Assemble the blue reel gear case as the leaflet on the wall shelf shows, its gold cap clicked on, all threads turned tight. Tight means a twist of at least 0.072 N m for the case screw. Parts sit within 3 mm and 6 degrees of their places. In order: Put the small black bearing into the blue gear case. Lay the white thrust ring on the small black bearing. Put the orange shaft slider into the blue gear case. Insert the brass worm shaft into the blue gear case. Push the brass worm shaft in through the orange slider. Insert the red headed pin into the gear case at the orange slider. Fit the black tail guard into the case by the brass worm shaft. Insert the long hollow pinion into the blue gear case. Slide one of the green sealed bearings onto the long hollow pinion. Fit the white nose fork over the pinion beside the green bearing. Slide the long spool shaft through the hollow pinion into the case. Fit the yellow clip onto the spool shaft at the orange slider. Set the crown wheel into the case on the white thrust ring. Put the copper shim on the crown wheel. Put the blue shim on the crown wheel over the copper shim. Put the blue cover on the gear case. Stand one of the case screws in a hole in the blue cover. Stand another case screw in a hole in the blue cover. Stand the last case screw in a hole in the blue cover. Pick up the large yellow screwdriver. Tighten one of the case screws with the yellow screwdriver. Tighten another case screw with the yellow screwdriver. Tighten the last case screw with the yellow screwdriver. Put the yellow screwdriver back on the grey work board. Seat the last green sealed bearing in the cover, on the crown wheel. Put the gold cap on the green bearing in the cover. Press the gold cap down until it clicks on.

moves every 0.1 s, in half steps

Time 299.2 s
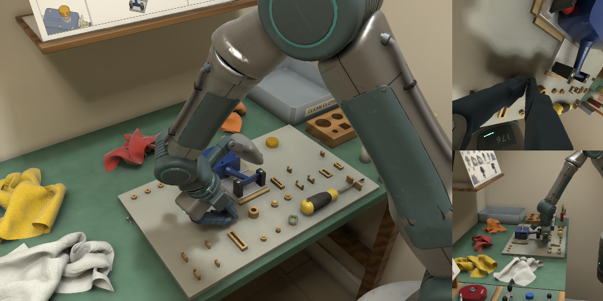C537 R501667408538587531568451555003e523533358

hold
R503498500
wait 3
R501502498
R501506498
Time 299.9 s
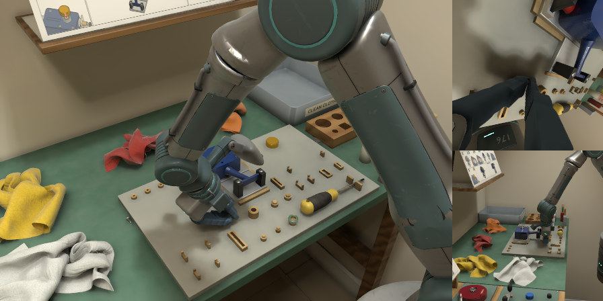C537 R502668408538587531568451555003e523533358

R501508498
R501506498499500502500
R503504500
R503500500
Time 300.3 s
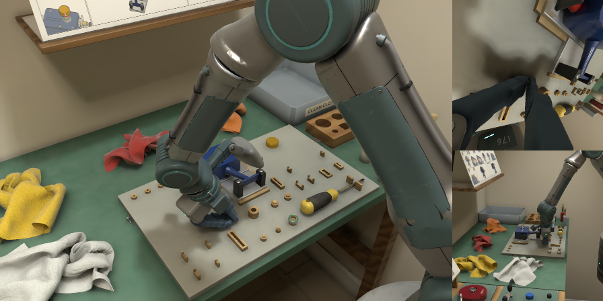C537 R502669408538588530568452555003e522534358

hold
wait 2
R503500500
hold
R501502498
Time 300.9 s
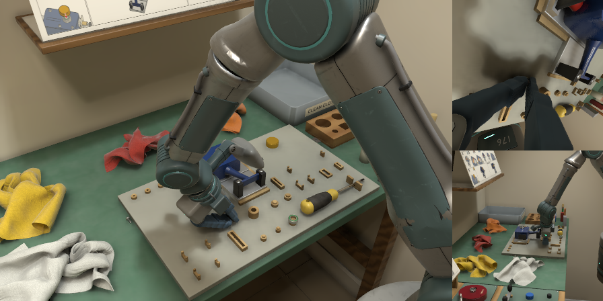C537 R502669408538588530568452555003e522534359

hold
R500500500
R502500501
hold
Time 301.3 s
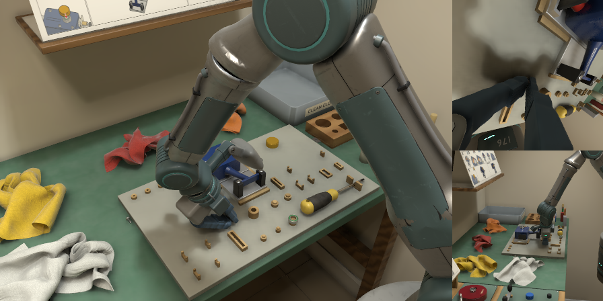C537 R501670408538588530568452555003e522535359

R503500500
R503498500
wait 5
R501498498500498500510
hold
R503498500499500502500
R501500498496500505500
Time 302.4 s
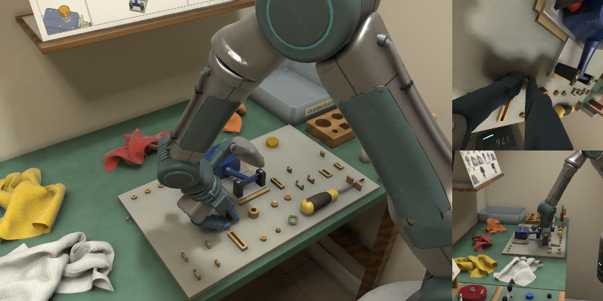C537 R502669409537588530568452556012e522534359

R498506496494500508500
R498506496490500513496
R498504496489500514500
R500502497492500511500
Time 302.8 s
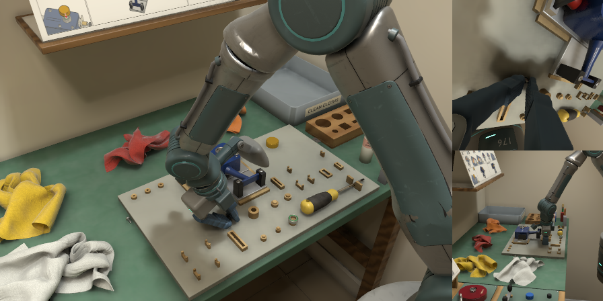C537 R502670409530592525571461559007e526532360

R503498500495500506504
hold
R503496500
R503492500
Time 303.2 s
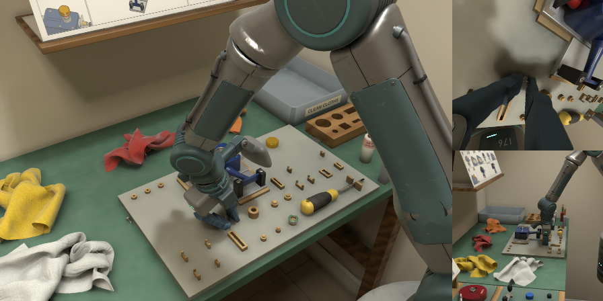C537 R502670409528593523572464560011e527532360

R503486500
R504478501
R504476501
R504478501
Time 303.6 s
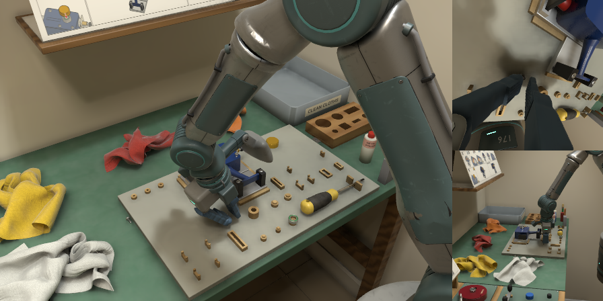C537 R502666409528593523572464559011e530530359

R503486500
hold
hold
hold
R501494498
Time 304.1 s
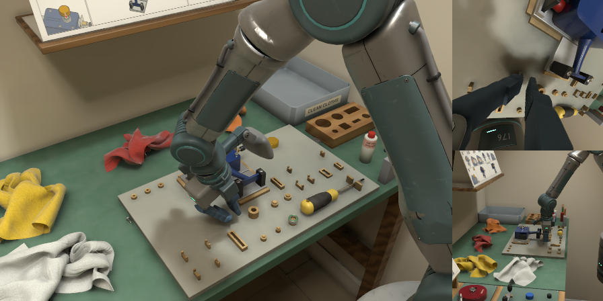C537 R503665409528593523572464560011e530529358

R498490496
R493486490501500498500
R488484483
R486486482502502497500
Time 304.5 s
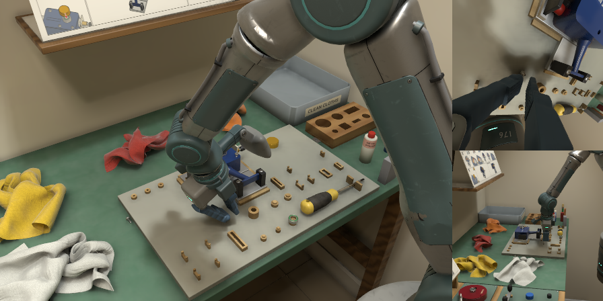C537 R501663407529593523572463559011e530528356

R491490486
R496496492
R500498497
hold
hold
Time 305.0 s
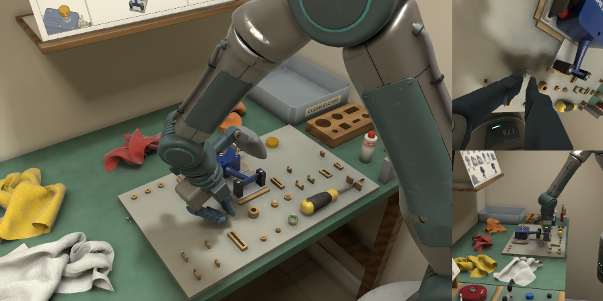C537 R499662405530592524572462558011e529528355

hold
R502500504
R502504511
R500510520
R498512529
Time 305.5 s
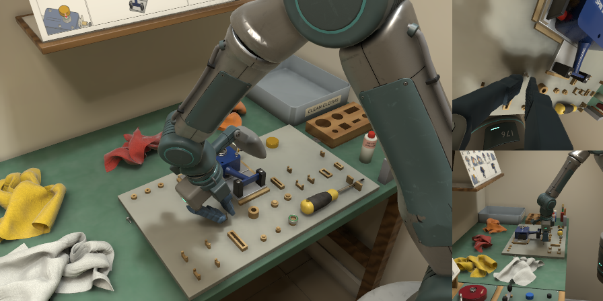C537 R499663408530592524572462558011e529529357

R498516529500498500500
R500518523
R500516513
R502516504
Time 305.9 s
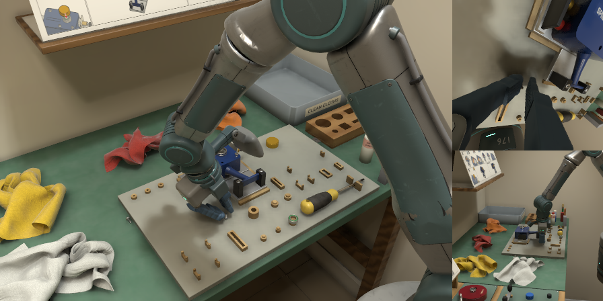C537 R499667413530592524571462559011e526532361

R502512501
R501506498
hold
R501500498
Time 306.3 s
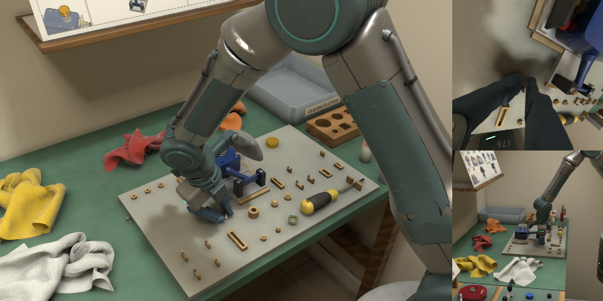C537 R499669413530592524571462559011e525533362

hold
hold
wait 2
R503500500
hold
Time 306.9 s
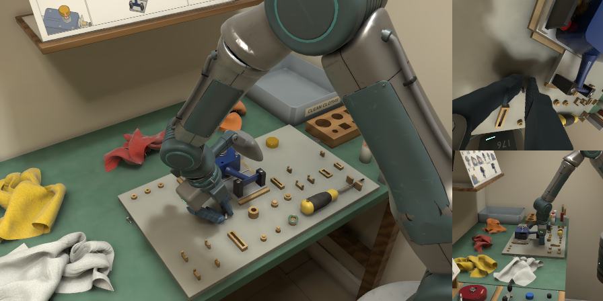C537 R499669413530592524571462559011e525534362

R503500500
R501500498
hold
R501500498
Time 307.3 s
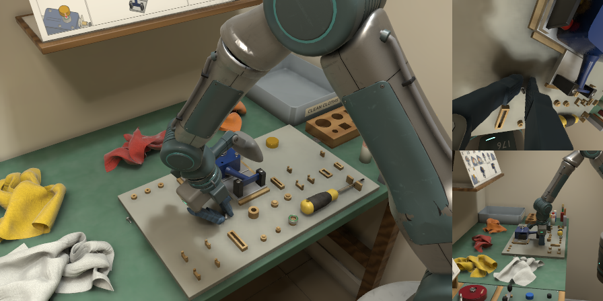C537 R499670413530592524571462559011e525534362

R503502500
hold
R501498498
hold
hold
R503498500
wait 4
R501498498
R501498498500500500503
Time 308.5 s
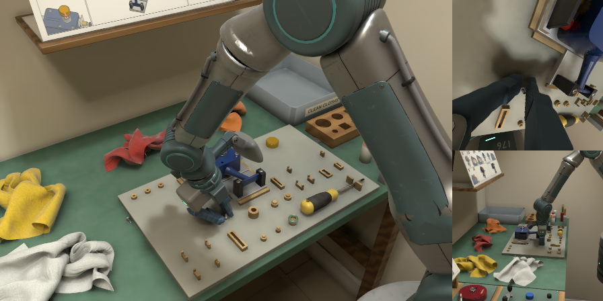C537 R499670413530592524571462559011e525534362

R501498498500500500503
R501498498500500500503
R501500498500500500496
R500500497
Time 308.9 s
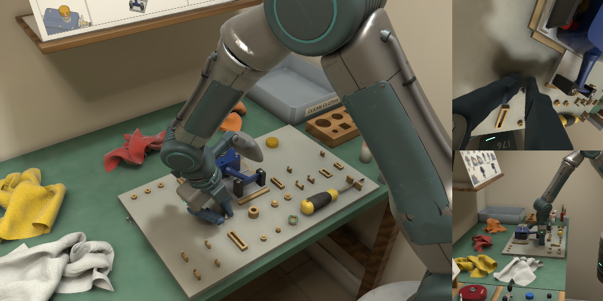C537 R499670413530592524571462559013e525534362

hold
hold
hold
R503498500501500498500
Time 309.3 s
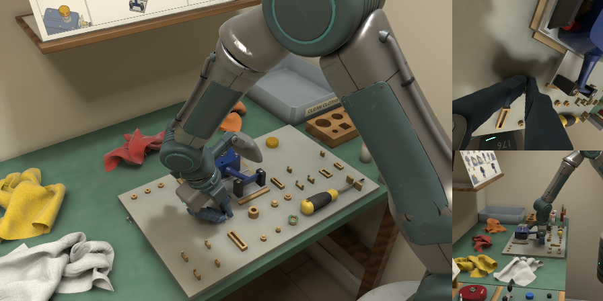C537 R499670413530592524571462559005e525534362

R503498500504500495500
R501500498509500492500
R500500500511500488500
R501500498508500489500
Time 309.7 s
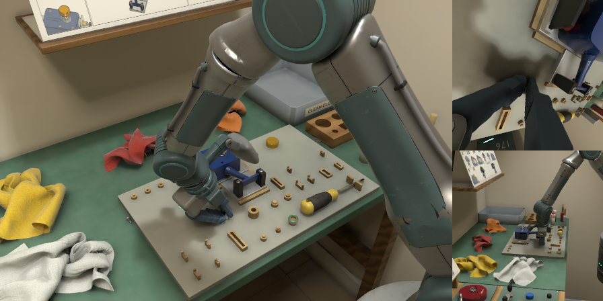C537 R499670413536588529568453556005e522536361

R501500498505500494495
hold
hold
R503500500
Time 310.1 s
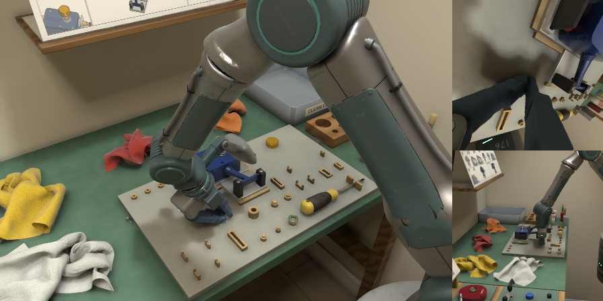C537 R498670413538587531567451556003e520536361

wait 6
R502494501
R502488501503502500500
R500478507513512500500
R499470514526522502500
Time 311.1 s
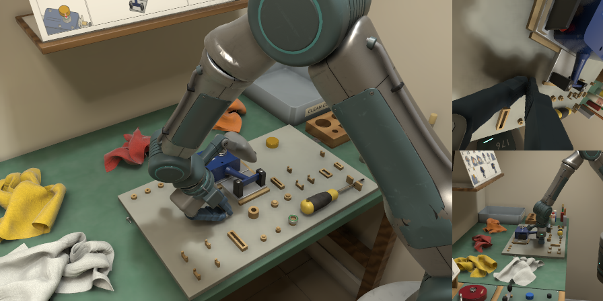C537 R498668413539586533569449552003e520536360

R497464525542532502500
R497462531554542500500
R494464533561548501500
R494464534563550501500
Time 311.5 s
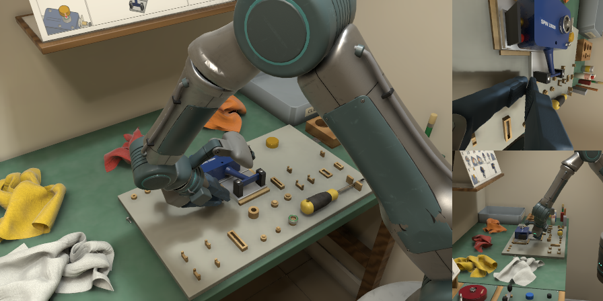C537 R498662418548575546578440517003e515539358

R495462532563550502500
R498460533564550501500
R497462530563550500500
R498464530562550500500
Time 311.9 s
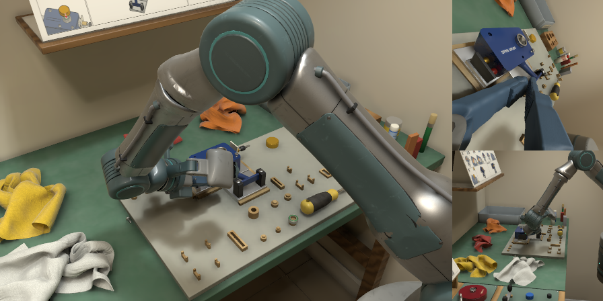C537 R496654425566552554575446461003e506549361

R497470530562548501500
R497476529563548500500
R498484525562548499500
R500490522556546501500
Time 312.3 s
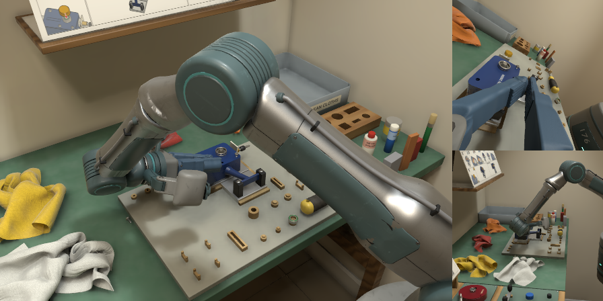C537 R494648432586527544550479416003e498565368

R502494518543534501500
R502496510528522500500
R502496504
R504498502504502500500
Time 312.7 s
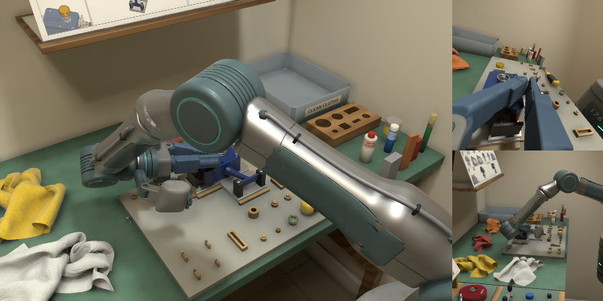C537 R494648434593518533533499406003e496575374

hold
R503498499
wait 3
R502500501
R502502501
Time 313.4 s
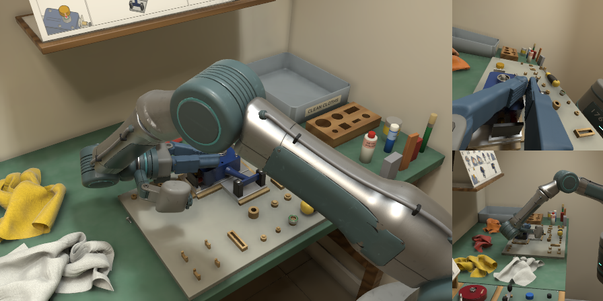C537 R494648435593518533534500406003e496575374

R503506499499500502500
R503508499
R503506499
R502504501
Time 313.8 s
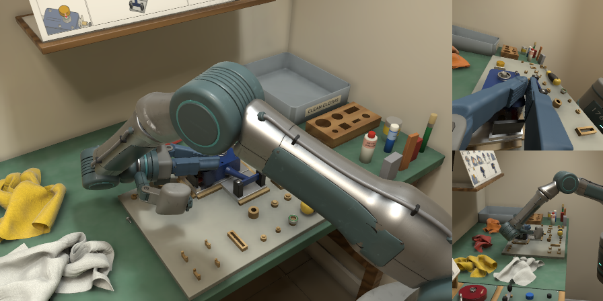C537 R494650435593519533534500406003e496576374

hold
hold
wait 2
R503500499
hold
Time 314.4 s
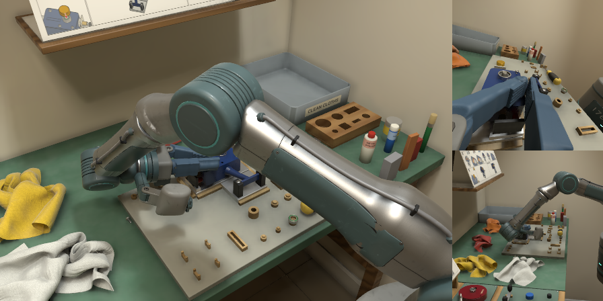C537 R494650435593519533534500406003e495576374

R503500499
hold
R504500499
hold
R502502501
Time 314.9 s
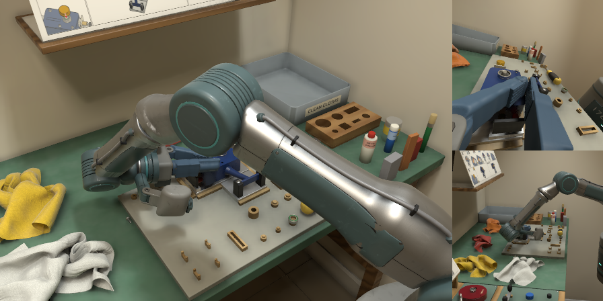C537 R494651435593519533534500406003e495577374

hold
R503500499
R503498499
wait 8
R504498499500500500510
